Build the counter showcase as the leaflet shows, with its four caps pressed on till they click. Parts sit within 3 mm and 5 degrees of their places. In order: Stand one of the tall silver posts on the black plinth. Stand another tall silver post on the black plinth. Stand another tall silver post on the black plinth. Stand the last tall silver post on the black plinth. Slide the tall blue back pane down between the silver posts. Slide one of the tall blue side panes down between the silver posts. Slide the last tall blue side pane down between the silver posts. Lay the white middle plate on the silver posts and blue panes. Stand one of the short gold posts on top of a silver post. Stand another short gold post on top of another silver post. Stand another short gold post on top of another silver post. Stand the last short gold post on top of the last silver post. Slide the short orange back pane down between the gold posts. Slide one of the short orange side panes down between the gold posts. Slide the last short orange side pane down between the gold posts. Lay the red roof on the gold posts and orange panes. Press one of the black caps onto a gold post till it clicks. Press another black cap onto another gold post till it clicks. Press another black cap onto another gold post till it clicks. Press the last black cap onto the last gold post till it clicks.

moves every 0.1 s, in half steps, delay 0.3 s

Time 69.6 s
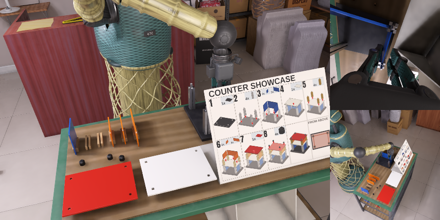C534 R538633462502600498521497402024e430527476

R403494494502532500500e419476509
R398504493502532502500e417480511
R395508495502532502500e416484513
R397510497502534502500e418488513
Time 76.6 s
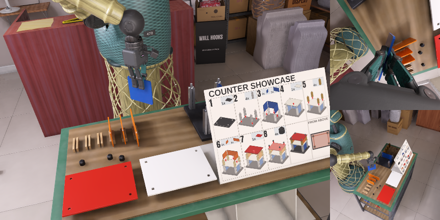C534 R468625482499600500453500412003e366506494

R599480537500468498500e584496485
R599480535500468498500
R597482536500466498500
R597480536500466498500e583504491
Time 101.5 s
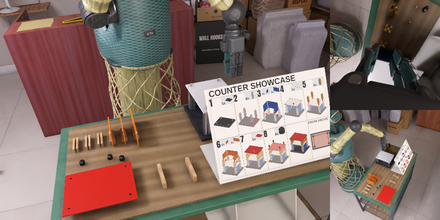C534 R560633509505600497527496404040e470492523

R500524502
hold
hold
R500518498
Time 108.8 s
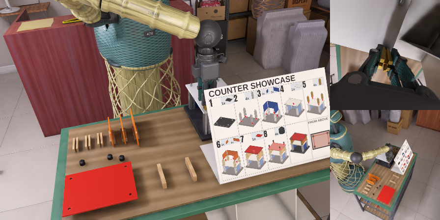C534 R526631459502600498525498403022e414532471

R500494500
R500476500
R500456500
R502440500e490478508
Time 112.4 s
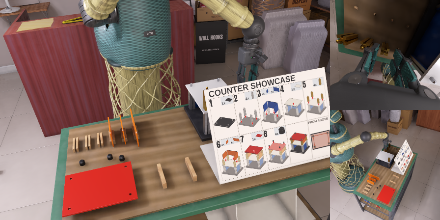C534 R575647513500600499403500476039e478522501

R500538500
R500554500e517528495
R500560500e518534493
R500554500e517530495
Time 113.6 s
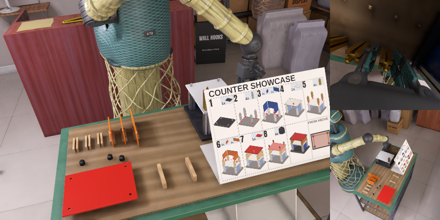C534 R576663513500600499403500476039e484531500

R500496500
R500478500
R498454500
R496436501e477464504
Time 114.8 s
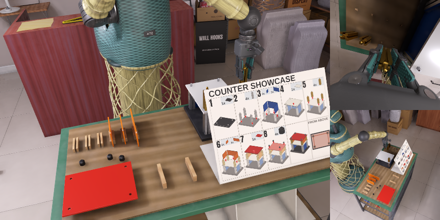C534 R570636512501600499403500476022e472516501

R409470485e415464488
R402482482e413468488
R397490483e411474486
R395494483e409478487
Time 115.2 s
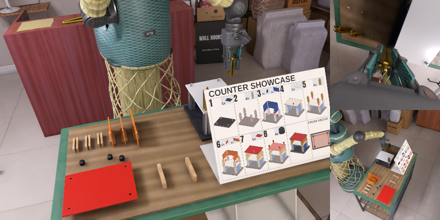C534 R555625510501600498403501476022e456505499

R398498481e410482490
R401502484502500502500e416488491
R409508485e424492492
R437518490
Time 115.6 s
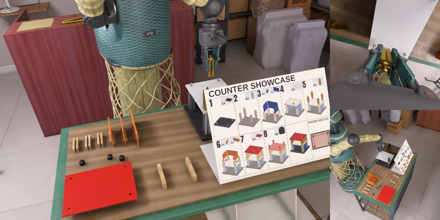C534 R532623506501600499403501475022e436499496

R467524494
R488516498
hold
hold
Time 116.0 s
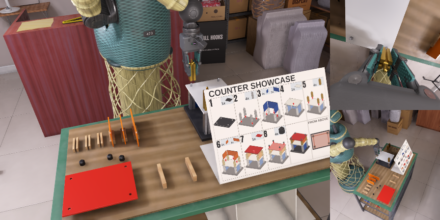C534 R515625503501600499403501475022e420497494

hold
R504502499
R505506497
R502508498
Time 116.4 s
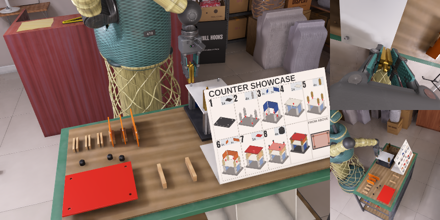C534 R515627503500600499403500475022e420497494

R502508500
R500508500
R500510500500498500500
R500510500
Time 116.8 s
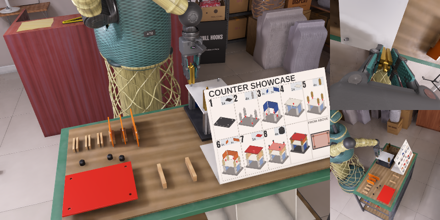C534 R515628502500600499403500475022e421498494

R500510500
R500508500
R500508502
hold
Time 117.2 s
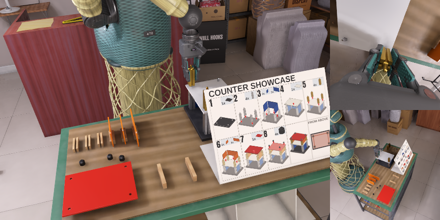C534 R515630502500600499403500474022e423499493

R500500500
hold
hold
hold
hold
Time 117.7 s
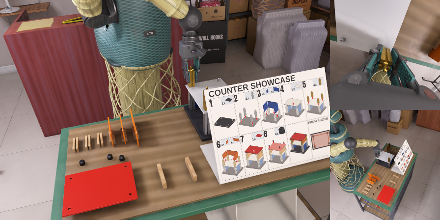C534 R515632502500600499403500474022e423499493

hold
R500500500500500500517
hold
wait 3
R502484500
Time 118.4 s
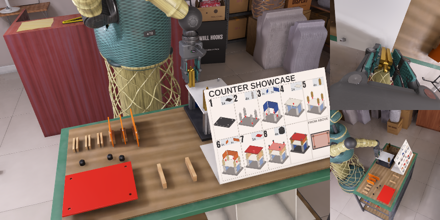C534 R515632502500600499403500474040e423499493

R502462500
R500444500
R500436502e467482514
R502434500e467484512
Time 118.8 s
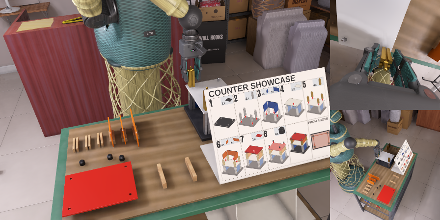C534 R515631502500600499403500474039e423498494

R504438501e473484513
R524454504e502488511
R547480511e538498505
R573508513e571508501
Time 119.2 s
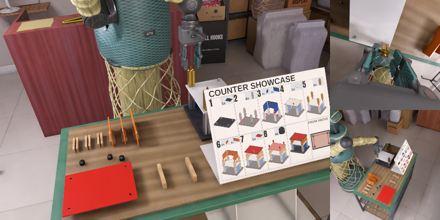C534 R515615502500600499403500474039e416494497

R587530514500502500500e590518498
R590540517e598524500
R590542519e597528502
R592542519e595532503
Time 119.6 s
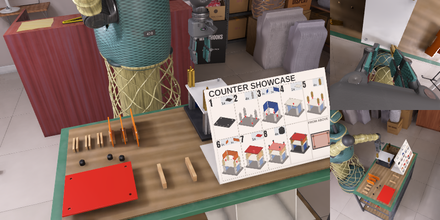C534 R527613505500600499403500475039e423493498

R592542517e593536505
R590544517e590538506
R590544519e590542508
R592542519e587544512
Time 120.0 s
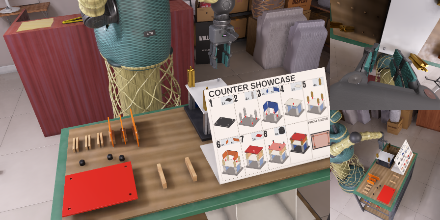C534 R547622508500600499403500475039e444500499

R592542517e585548516
R590542517e580550517
R590544517498500498500e580552519
R583542515e570550517
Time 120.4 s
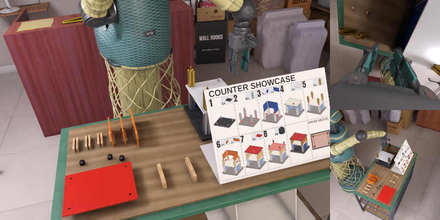C534 R567631512500600500403500475039e465509501

R571540513e560548517
R545538508e541536512
R518536503e522524504
R502524500
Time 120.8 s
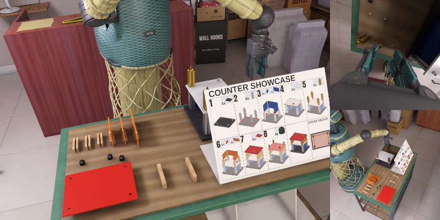C534 R586640516500600499403500476039e482521505

hold
R500500500
R500500500
hold
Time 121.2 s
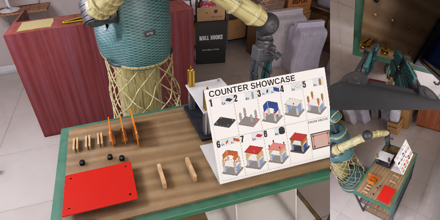C534 R590647517500600499403500476039e489527507

hold
hold
R498500500
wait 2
R502518500
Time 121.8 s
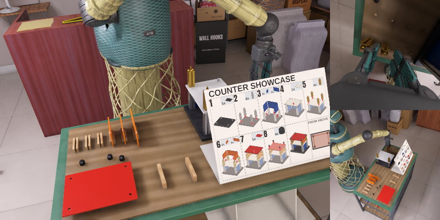C534 R590647517500600499403500476039e489527507

R502538500
R502554500e515530497
R502560502e514536492
R500554502
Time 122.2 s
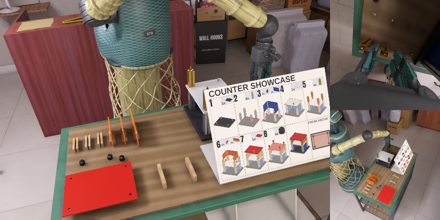C534 R590650517500600499403500476039e489528507

R500540500
R500522502
hold
R498500500
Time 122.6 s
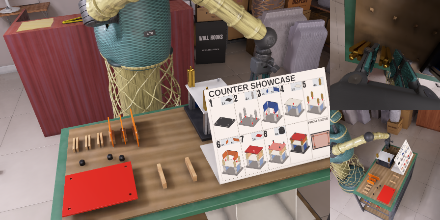C534 R590661517500600499403500476039e493535506

R500500500500500500473
R500500500
hold
hold
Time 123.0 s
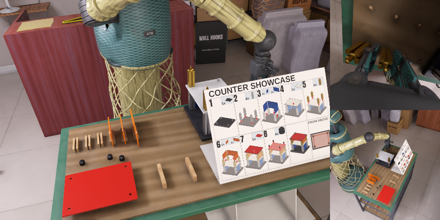C534 R590663517500600499403500476039e494536506

R500496500
R500476500
R498454498
R492438488e473466493
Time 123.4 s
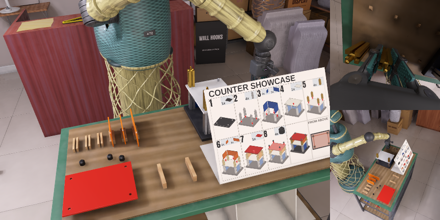C534 R590663517500600499403500476022e494537506

R484436477e462466485
R470442454e451466477
R455448437e441470469
R448450427e434474463
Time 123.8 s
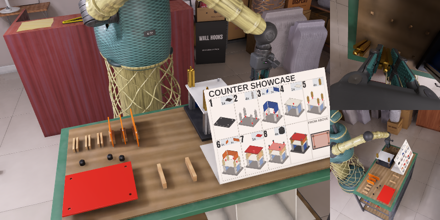C534 R589653515501600499403500476022e491531506

R445454425
R445456425
R447454423e432480469
R447452421e432484469
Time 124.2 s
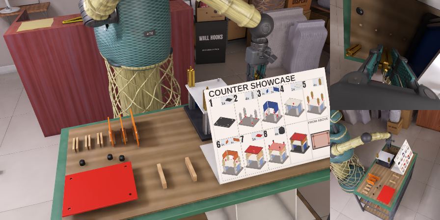C534 R579642501501600499403501476022e478524499

R445454421e434484474
R445454423500500500500e435486476
R448456427e439488479
R455466435
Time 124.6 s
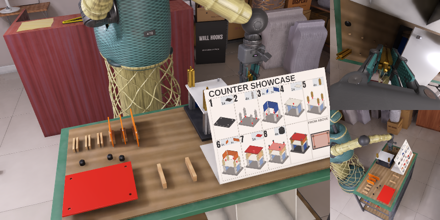C534 R567632484501600499403501476022e463520492

R465480449
R481504472
R494520491
R500518500
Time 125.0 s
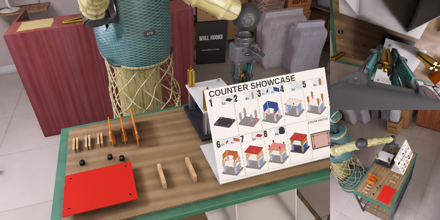C534 R556623468501600499403501476022e450517487

R502506500500498500500
hold
hold
hold
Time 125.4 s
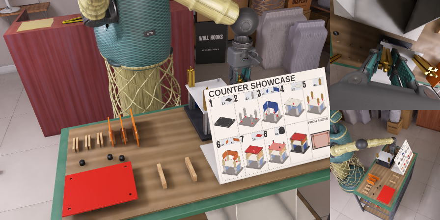C534 R555626466501600499403500475022e449518486

R500502500
R500506500
R500510500
R500510500
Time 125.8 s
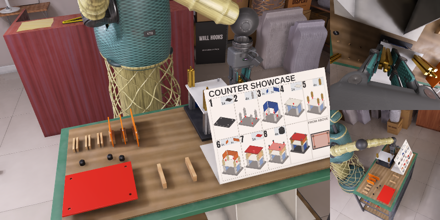C534 R555626466501600499403501475022e449518486

R500508502e499508496
R500508502e499508496
R500510500e501506496
R500510500
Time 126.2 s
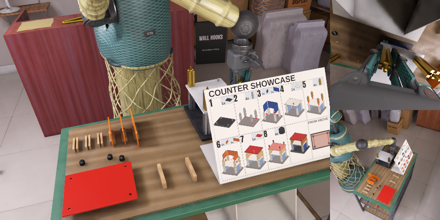C534 R555628466501600499403501475022e449519486

R500508500
R500506500
R500504500
hold
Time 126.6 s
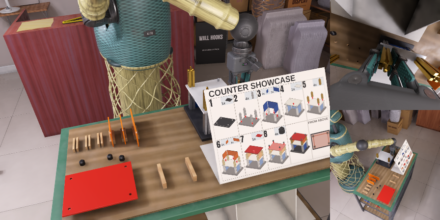C534 R555631466501600499403501475022e449521485

hold
R500502502500500500517
hold
hold
hold
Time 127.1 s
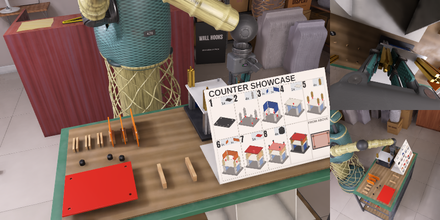C534 R555631466501600499403501475022e450521485

R500486500
R500464500
R500446500e486478510
R502436500e484476509
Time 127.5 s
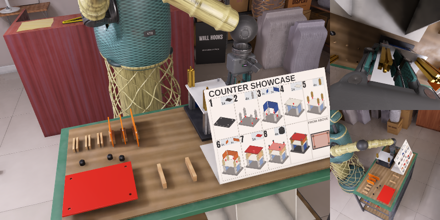C534 R555632466501600499403501475039e450521485

R505432505e489474514
R512430512e496470520
R525444529e512476521
R544464547e532484524
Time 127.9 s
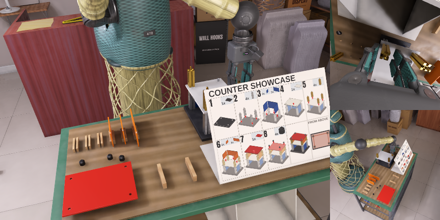C534 R555619466501600499403501475039e447517486

R556494559e548496525
R561518566e559506523
R561534566500502500500e563512522
R561544566e565518522
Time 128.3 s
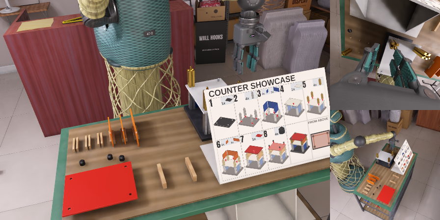C534 R560609472501600499403501475039e450511491

R563550568e567524523
R563552568e567526524
R561552568e568528527
R561550566e568530529
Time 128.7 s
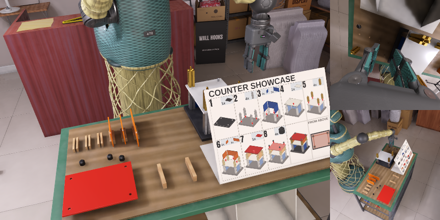C534 R575617488500600499403500476039e464514497

R561550564e566532530
R559552566e565534532
R557554563e565538532
R556556561e561540534
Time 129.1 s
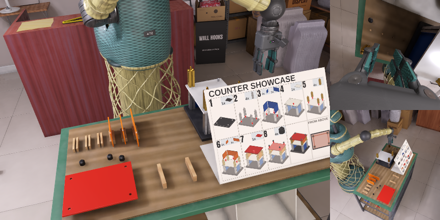C534 R589628503500600499403500476039e479520503

R546554551e549546521
R528546534e527548499
R513532517498500498500e510538488
Re502518490
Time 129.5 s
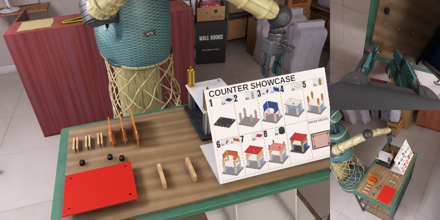C534 R600639515500600500403500476039e494529510

hold
hold
hold
R500520500
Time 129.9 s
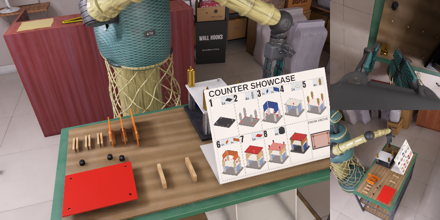C534 R604646520501600499403501476039e497537510

R500540502e505536485
R500556502e504554476
R500562500e511550486
R500554502500500500500e510540492
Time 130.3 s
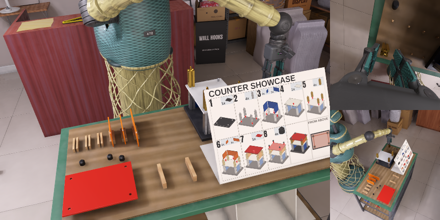C534 R604649520501600499403501476039e498537510

R499540504e504536489
R500522502e500524490
hold
R500500500
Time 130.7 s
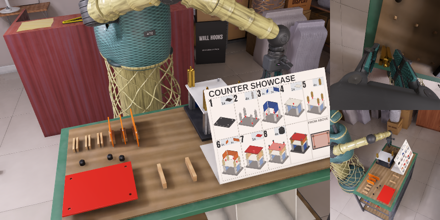C534 R605661520501600499403501476039e499548506

R500500502500500500473
hold
hold
hold
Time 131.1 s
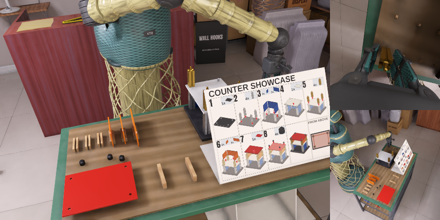C534 R605663520501600499403501476039e499551505

R500496500
R500478500
R496458499
R480448496
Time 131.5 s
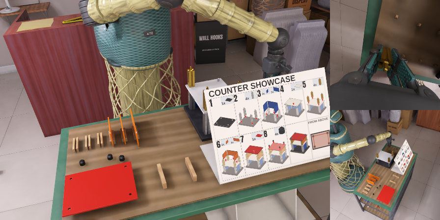C534 R605663520501600499403501476022e499551505

R461448491e461456481
R437448486e442446471
R419450485e431440467
R413448486e425440468
